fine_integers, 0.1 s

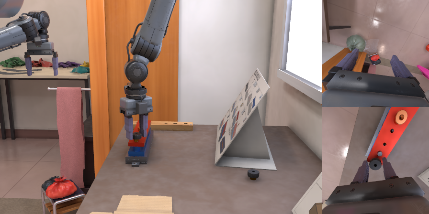R 103 -459 98, 0 1 -100, 50 -87 -1, 41. L 457 -76 249, 0 0 -100, 0 100 0, 94. Base. Camera -973 -479 466, 97 -5 -25, -5 -100 0
10251,-45883,9848,-30287,-8089,-83,4072,45705,-7551,24878,-1,31415,0,9400,0,0,0

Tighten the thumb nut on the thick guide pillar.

10269,-45895,9854,-28753,-12474,-66,72,45682,-7558,24895,0,31415,-1,9400,-11,2,0
